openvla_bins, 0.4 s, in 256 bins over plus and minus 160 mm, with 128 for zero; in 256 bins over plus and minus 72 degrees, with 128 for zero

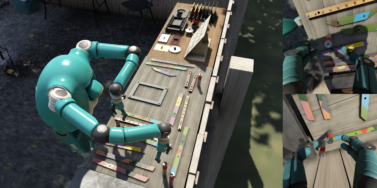R 116 343 1432, 2 72 69, 54 -59 60, 55, tips 0 -37 145, 12 35 146, -12 35 147. L -144 143 1656, 2 72 70, 82 39 -42, 55, tips 0 37 146, 12 -35 147, -12 -35 147. Base. Camera 2134, -2 -73 -69

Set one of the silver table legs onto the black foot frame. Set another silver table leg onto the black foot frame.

135 137 127 128 128 128 113 128 128 128 128 128 128 128 128 128 124 137 127 128 128 128 112 128 128 128 128 128 128 128 128 128 128 128 128
